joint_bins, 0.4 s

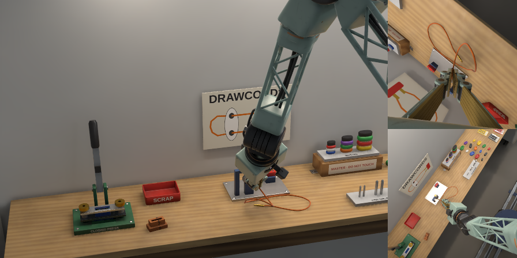R joints -26 43 117 -120 28 114, 856 244 942, 64 -15 -76, -31 85 -42, 3. Torso joints 158. Camera -685 736 1846, 89 -18 -41, -21 -98 -3

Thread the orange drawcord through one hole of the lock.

128 127 129 128 128 128 8 128
